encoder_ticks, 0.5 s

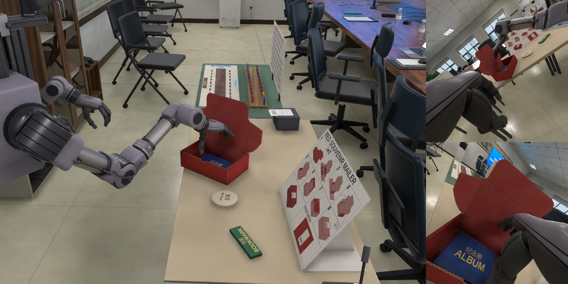R joints 39 -13 76 -12 -68 1, 708 -161 917, 20 1 -98, 98 5 20, 96, tips 15 -19 119, 27 113 120, 5 116 120, -17 115 117, -41 108 99. L joints 6 35 133 60 -79 -11, 461 244 950, 17 -19 -97, -69 68 -26, 32, tips 15 -23 125, 23 -70 125, 5 -70 125, -13 -71 122, -33 -71 109. Torso joints 396. Base. Camera -313 -1092 1664, 65 59 -47, 68 -74 1
2497,1899,2918,1916,1278,2054,96,15,-19,119,27,113,120,5,116,120,-17,115,117,-41,108,99,2119,2448,3560,2729,1154,1923,32,15,-23,125,23,-70,125,5,-70,125,-13,-71,122,-33,-71,109,396,0,0,2048

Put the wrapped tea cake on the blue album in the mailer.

2448,2079,3026,2124,1162,2008,96,15,-20,118,27,113,120,5,115,120,-17,115,117,-41,110,98,2120,2446,3560,2728,1152,1923,32,15,-23,125,23,-70,126,5,-70,125,-13,-71,122,-33,-72,109,396,0,0,2048
